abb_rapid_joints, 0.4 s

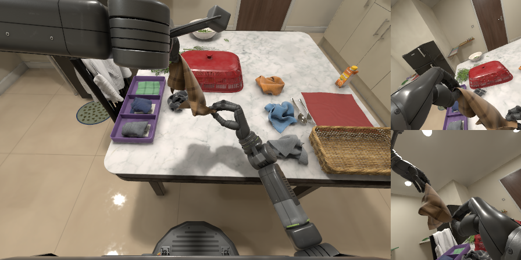R joints 4 14 -15 98 147 -33 -75, 464 -54 226, 33 94 1, 63 -23 74, 0, tips 15 47 121, 20 56 125, 5 54 124, -13 51 122, -28 53 109. L joints 115 30 -94 123 51 -92 109, 471 51 409, 42 -12 -90, -90 -22 -39, 0, tips 16 -46 121, 22 -58 125, 4 -53 124, -12 -51 121, -28 -53 109. Torso joints 319. Base. Head 0 52. Camera 77 0 641, 60 0 -80, 0 -100 0
T_ROB_R: MoveAbsJ [4.3,14.5,-15.2,97.8,146.6,-32.8,-75.1], vmax, fine, tool0;
T_ROB_R: g_MoveTo 0.0;
T_ROB_R: Set_thumb [15.0,46.9,121.5];
T_ROB_R: Set_index [19.5,55.9,125.4];
T_ROB_R: Set_middle [4.7,53.8,124.1];
T_ROB_R: Set_ring [-12.7,50.6,121.9];
T_ROB_R: Set_little [-28.0,52.5,109.5];
T_ROB_L: MoveAbsJ [115.4,29.8,-93.7,123.5,51.4,-91.8,108.9], vmax, fine, tool0;
T_ROB_L: g_MoveTo 0.0;
T_ROB_L: Set_thumb [16.5,-46.0,120.9];
T_ROB_L: Set_index [21.6,-57.7,125.5];
T_ROB_L: Set_middle [4.5,-53.0,123.9];
T_ROB_L: Set_ring [-12.4,-50.5,121.3];
T_ROB_L: Set_little [-27.6,-52.9,109.4];
Set_torso [318.6];
Set_base [0.0,0.0,0.0];
Set_head [0.0,51.9];

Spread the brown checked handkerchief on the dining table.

T_ROB_R: MoveAbsJ [13.1,29.0,-22.2,100.0,139.7,-31.2,-55.0], vmax, fine, tool0;
T_ROB_R: Set_thumb [18.9,69.4,109.4];
T_ROB_R: Set_index [19.5,37.8,117.3];
T_ROB_R: Set_middle [4.7,47.2,121.3];
T_ROB_R: Set_ring [-12.7,49.6,121.9];
T_ROB_R: Set_little [-27.9,52.4,109.5];
T_ROB_L: MoveAbsJ [113.8,37.7,-93.6,127.0,49.8,-84.5,104.6], vmax, fine, tool0;
T_ROB_L: Set_thumb [18.4,-66.2,110.5];
T_ROB_L: Set_index [20.1,-39.8,118.1];
T_ROB_L: Set_middle [4.7,-47.8,120.8];
T_ROB_L: Set_ring [-12.4,-51.2,121.3];
T_ROB_L: Set_little [-27.3,-53.6,109.4];
Set_base [0.1,0.1,0.0];
Set_head [-0.1,51.8];
